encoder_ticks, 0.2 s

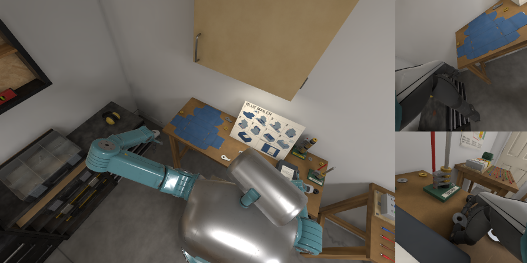R joints 8 28 -12 93 -15 -77 116, 471 -437 -4, 45 0 -89, -1 -100 0, 16, tips 18 25 106, 19 68 108, 7 44 66. L joints 32 121 -64 122 79 -26 37, 285 526 192, -17 -4 -98, -95 -26 17, 96, tips 15 12 123, 21 -106 124, 4 -106 125. Torso joints 373. Base. Camera -151 118 1149, 54 18 -82, 37 -93 4
2142,2363,1915,3104,1877,1169,3366,16,18,25,106,19,68,108,7,44,66,2415,3428,1323,3441,2944,1755,2475,96,15,12,123,21,-106,124,4,-106,125,373,0,0,2048

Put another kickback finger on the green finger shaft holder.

2141,2369,1923,3129,1885,1147,3353,1,19,39,101,20,53,101,7,44,64,2415,3429,1322,3441,2944,1756,2473,96,15,12,123,21,-106,124,4,-106,125,373,0,0,2048
